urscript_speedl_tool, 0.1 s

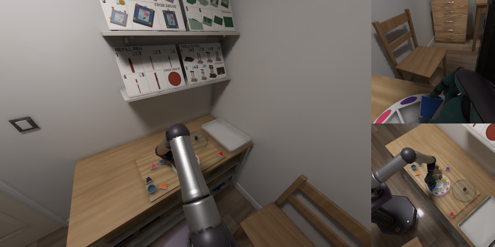R 26 771 547, 57 73 37, 54 0 -84, 21, tips 15 21 124, 16 69 125, 6 45 62, -10 42 56, -22 42 51. Base. Camera 831, 0 59 81, 100 0 0

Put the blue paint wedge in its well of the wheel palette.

speedl(in_tool([0.000, 0.000, 0.000, 0.00, 0.00, 0.00]), a=5)
rq_move(241)
set_thumb([0.000, 0.000, 0.000])
set_index([0.000, 0.000, 0.000])
set_middle([0.000, 0.000, 0.000])
set_ring([0.000, 0.000, 0.000])
set_little([0.000, 0.000, 0.000])
set_base([0.000, 0.000, 0.00])
